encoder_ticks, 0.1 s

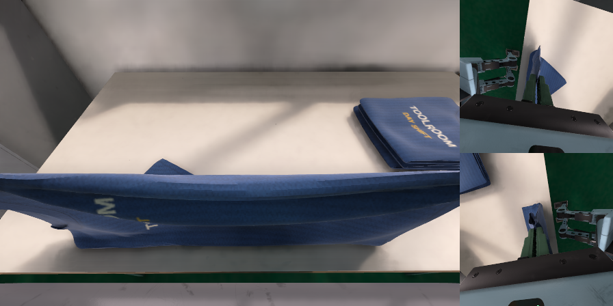R joints 158 72 -84 130 -54 111 157, 318 -311 1066, 1 0 -100, -100 1 -1, 4. L joints 144 71 -69 131 -54 116 -21, 315 315 1064, 0 1 -100, 100 0 0, 6. Torso joints 332. Base. Head 0 52. Camera 213 0 1226, 62 0 -79, 0 -100 0
3842,2864,1095,3532,1435,3313,3833,4,3690,2858,1265,3535,1432,3364,1813,6,332,0,0,2048,2048,2640

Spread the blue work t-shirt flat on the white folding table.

3844,2865,1096,3535,1439,3315,3835,1,3704,2862,1249,3539,1436,3360,1813,7,334,0,0,2048,2047,2640
